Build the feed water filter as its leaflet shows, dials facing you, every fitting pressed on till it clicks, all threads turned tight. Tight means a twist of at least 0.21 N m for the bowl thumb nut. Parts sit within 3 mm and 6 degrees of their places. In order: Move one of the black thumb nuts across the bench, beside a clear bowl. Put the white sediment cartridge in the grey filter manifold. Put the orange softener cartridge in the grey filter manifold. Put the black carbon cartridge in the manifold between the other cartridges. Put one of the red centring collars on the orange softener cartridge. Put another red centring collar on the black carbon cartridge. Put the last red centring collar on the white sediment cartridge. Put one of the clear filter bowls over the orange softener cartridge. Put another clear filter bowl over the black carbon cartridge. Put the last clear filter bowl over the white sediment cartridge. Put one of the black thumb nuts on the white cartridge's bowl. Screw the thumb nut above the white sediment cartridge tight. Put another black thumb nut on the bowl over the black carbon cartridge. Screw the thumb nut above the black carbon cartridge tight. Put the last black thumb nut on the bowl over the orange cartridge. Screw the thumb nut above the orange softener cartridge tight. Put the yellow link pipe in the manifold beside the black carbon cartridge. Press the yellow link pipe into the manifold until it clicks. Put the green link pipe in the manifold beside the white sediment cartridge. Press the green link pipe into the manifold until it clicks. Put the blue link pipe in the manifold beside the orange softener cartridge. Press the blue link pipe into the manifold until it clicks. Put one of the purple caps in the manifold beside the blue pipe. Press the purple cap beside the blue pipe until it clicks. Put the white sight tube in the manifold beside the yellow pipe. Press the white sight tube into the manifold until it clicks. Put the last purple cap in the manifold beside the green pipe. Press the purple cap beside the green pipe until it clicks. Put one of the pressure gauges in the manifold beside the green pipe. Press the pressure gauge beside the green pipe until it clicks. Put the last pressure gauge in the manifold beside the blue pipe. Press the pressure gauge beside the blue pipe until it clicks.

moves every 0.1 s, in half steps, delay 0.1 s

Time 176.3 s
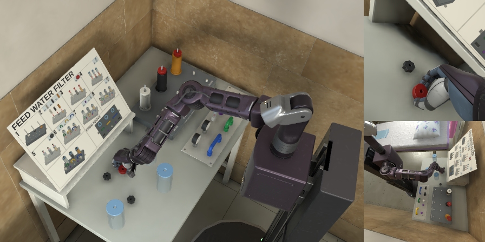C553 R470867461500600500414500551029t513516605i520557605m506558605r491534554l482533549e532787489

R513482491r500500498l501500498
R523462486r500500498
R520430493m499494498r500500498l500500498e504448526
R512404505t501512498r500500498l500500498e506428532
R508394524500496500500t501513498i499493498r500500498e515422539
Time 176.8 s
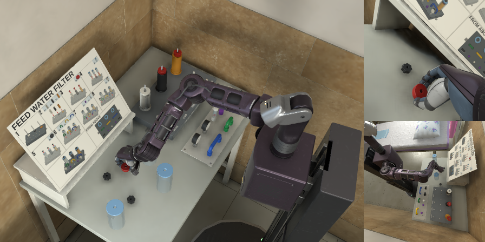C553 R473855460499600500414500551029t513516605i520557606m505558605r492533551l482533546e533778494

R509396541500494498500t501514497m500494498r500500498l500501498
R512410563500492498500r500501498
R516424579500490500500
R519442593500488500500
R521456601502486500500e571468563
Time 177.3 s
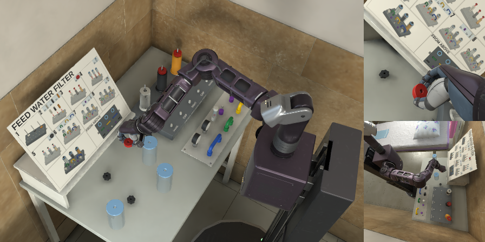C553 R476835474500600500411500545028t513517605i520557606m505558605r492534549l482534544e541765505

R523466605502486500500i499492498r500501499l500501499e574470557
R521468603500486500500
R521466605500486500500
R521466605502486500500
R521468605502486500500
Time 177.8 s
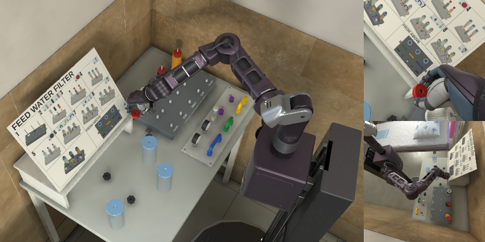C553 R481826501500600500406500533028t513517605i520557606m505558605r492535548l482535543e560759519

R521468605500486500500r500501499e556488524
R521470605500486500500
R521472601502486500500
R518486583502488500500
R512498561502492500500
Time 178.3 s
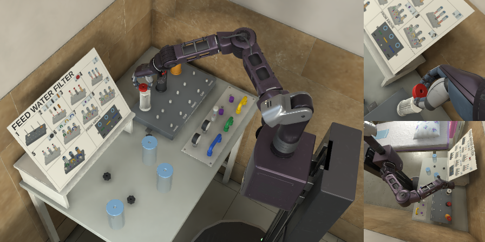C553 R486819528500600500402500522028t513517605i520557606m505558605r492536547l482535543e573758525

R506502532
R503502508502498500500
R502498498
hold
hold
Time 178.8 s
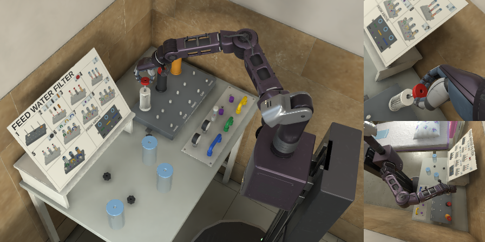C553 R487820534499600501402499519028t513517605i520557606m505558605r492536547l482535543e576760526

R500510498
R500524498
R500534496
R500538496
R502542496
